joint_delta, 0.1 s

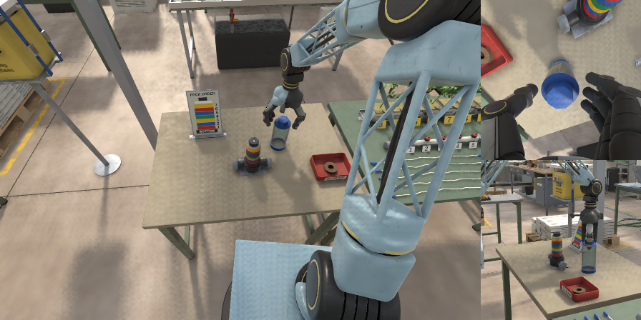R joints 8 32 20 104 -14 47 -52, 702 74 162, -1 -1 -100, 34 94 -1, 86, tips 0 -56 176, 30 54 178, 0 53 178, -30 53 178. Torso joints 486. Camera 12 209 827, 58 4 -82, 7 -100 0

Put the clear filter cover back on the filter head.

R499503498503498492502499t500501500i500499500m500500501r500500500
